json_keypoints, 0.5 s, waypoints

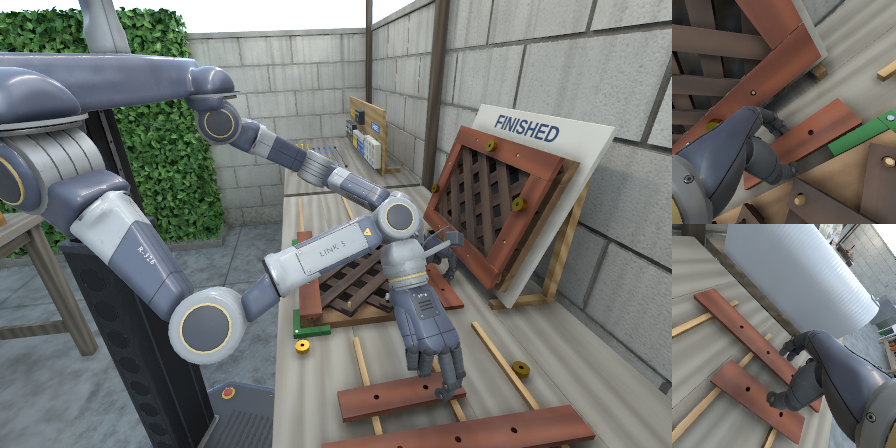R 605 -155 108, -1 0 -100, 53 -85 0, 60, tips 15 9 124, 24 84 126, 6 84 126, -10 40 66, -22 39 59. L 636 229 14, -1 0 -100, -94 -35 1, 45, tips 15 -18 124, 23 -78 125, 6 -78 125, -10 -42 56, -22 -42 51. Base. Camera 557 -534 536, -22 88 -43, 97 22 -4
{"right": {"points": [605.3, -155.1, 227.8, 583.4, -121.3, 107.8, 625.9, -189.5, 107.8], "thumb": [15.4, 8.7, 124.4], "index": [24.2, 84.1, 125.6], "middle": [5.9, 84.2, 125.5], "ring": [-9.6, 39.9, 65.7], "little": [-21.5, 39.0, 59.3]}, "left": {"points": [636.3, 229.6, 134.4, 605.1, 217.9, 14.6, 666.2, 241.0, 14.3], "thumb": [14.6, -17.9, 124.3], "index": [23.3, -78.3, 125.1], "middle": [6.3, -78.1, 124.9], "ring": [-9.8, -41.9, 56.1], "little": [-21.8, -41.9, 51.0]}, "base": [0.0, 0.0, 0.000]}

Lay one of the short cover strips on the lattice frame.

{"right": {"points": [651.1, -204.7, 209.1, 637.2, -167.1, 89.0, 665.4, -242.6, 89.2], "thumb": [15.3, 8.7, 124.5], "index": [24.2, 85.1, 125.6], "middle": [5.9, 84.0, 125.5], "ring": [-9.7, 39.8, 65.7], "little": [-21.1, 39.1, 59.1]}, "left": {"points": [636.5, 229.6, 133.7, 611.9, 220.4, 13.9, 659.5, 238.4, 13.6], "thumb": [16.2, -31.5, 122.2], "index": [22.7, -72.0, 124.3], "middle": [6.2, -70.6, 123.2], "ring": [-10.3, -41.4, 56.7], "little": [-21.4, -41.9, 50.8]}}
